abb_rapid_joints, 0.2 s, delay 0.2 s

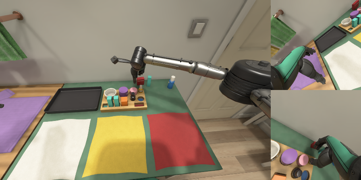R joints 93 26 -90 87 48 -74 74, 625 -51 912, 3 1 -100, 99 -13 3, 39, tips 15 19 125, 23 74 125, 6 74 125, -10 40 66, -21 39 60. L joints 107 125 -83 136 89 -67 11, 330 432 1009, -1 1 -100, -100 0 1, 96, tips 15 12 123, 21 -106 124, 4 -106 125, -13 -107 122, -28 -104 102. Torso joints 228. Base. Head -5 36. Camera 149 -7 1282, 71 -7 -70, -9 -100 1
T_ROB_R: MoveAbsJ [92.9,26.2,-89.6,86.5,48.3,-74.0,74.2], vmax, fine, tool0;
T_ROB_R: g_MoveTo 39.5;
T_ROB_R: Set_thumb [15.0,19.4,124.6];
T_ROB_R: Set_index [23.4,74.2,125.3];
T_ROB_R: Set_middle [6.4,73.6,125.4];
T_ROB_R: Set_ring [-9.8,40.4,66.0];
T_ROB_R: Set_little [-21.0,38.7,59.7];
T_ROB_L: MoveAbsJ [106.7,125.1,-83.0,135.6,89.1,-67.3,11.5], vmax, fine, tool0;
T_ROB_L: g_MoveTo 96.0;
T_ROB_L: Set_thumb [15.1,12.0,123.1];
T_ROB_L: Set_index [21.1,-105.7,124.2];
T_ROB_L: Set_middle [4.0,-106.2,125.3];
T_ROB_L: Set_ring [-12.5,-106.9,121.5];
T_ROB_L: Set_little [-28.1,-104.4,102.2];
Set_torso [227.7];
Set_base [0.0,0.0,0.0];
Set_head [-5.0,36.1];

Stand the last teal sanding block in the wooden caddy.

T_ROB_R: MoveAbsJ [92.4,28.7,-88.5,79.3,49.5,-70.0,68.0], vmax, fine, tool0;
T_ROB_R: g_MoveTo 40.3;
T_ROB_R: Set_thumb [15.1,19.2,124.6];
T_ROB_R: Set_index [23.4,74.3,125.3];
T_ROB_R: Set_middle [6.4,74.6,125.4];
T_ROB_R: Set_ring [-9.9,40.5,65.3];
T_ROB_R: Set_little [-20.7,38.7,59.8];
Set_head [-5.0,36.0];
